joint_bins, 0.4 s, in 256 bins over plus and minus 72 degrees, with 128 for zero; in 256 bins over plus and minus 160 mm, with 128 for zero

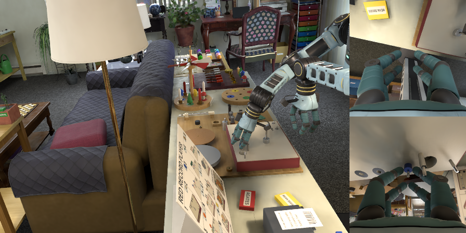R joints 57 -8 -75 56 -150 77 158, 560 74 88, 41 -3 -91, 8 100 0, 16, tips 18 -16 131, 19 17 132, -19 9 130, -19 -9 130. L joints 89 67 -96 136 -94 86 -2, 337 202 213, -1 -1 -100, 31 -95 1, 24, tips 19 20 131, 19 -20 131, -19 -20 131, -19 20 131. Torso joints 754. Base. Camera 618 1272 772, 14 -90 -42, -99 -11 -10

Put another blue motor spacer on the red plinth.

129 151 135 164 140 145 119 57 128 126 128 128 129 128 128 134 129 128 122 129 123 131 130 128 127 124 184 55 128 128 128 128 128 128 128 128 128 128 128 128 128 128 128 128
